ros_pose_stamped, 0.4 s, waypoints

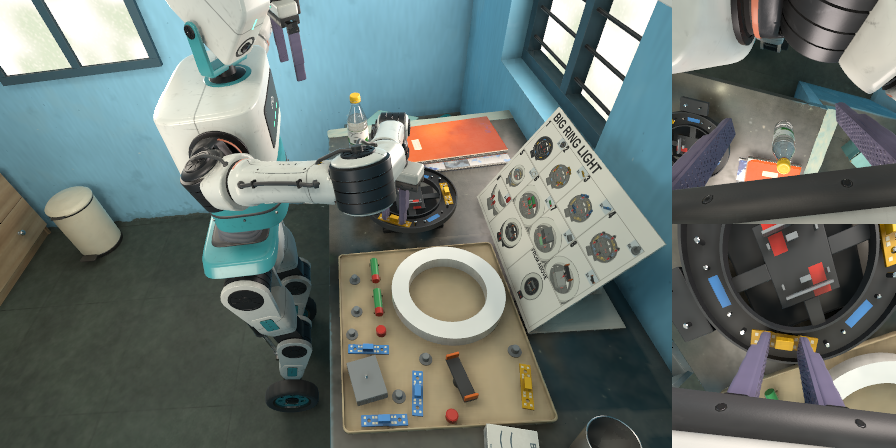R 400 -111 70, 0 0 -100, 85 -53 0, 35. L 184 223 342, 0 0 -100, -35 93 0, 128. Base. Camera 294 -822 789, -4 70 -71, 99 -6 -11
right_pose: {position: {x: 0.3998, y: -0.1112, z: 0.0700}, orientation: {x: -0.874, y: -0.486, z: -0.001, w: 0.000}}
right_gripper: {position: 0.0348}
left_pose: {position: {x: 0.1839, y: 0.2227, z: 0.3418}, orientation: {x: -0.180, y: 0.984, z: 0.000, w: 0.001}}
left_gripper: {position: 0.1280}
base: {forward: 0.0000, left: 0.0000, turn_left: 0.000}

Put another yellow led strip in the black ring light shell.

right_pose: {position: {x: 0.4001, y: -0.1113, z: 0.0700}, orientation: {x: -0.874, y: -0.486, z: -0.002, w: 0.000}}
right_gripper: {position: 0.0257}
left_pose: {position: {x: 0.1839, y: 0.2227, z: 0.3419}, orientation: {x: -0.180, y: 0.984, z: 0.000, w: 0.001}}
base: {forward: -0.0002, left: 0.0000, turn_left: 0.000}
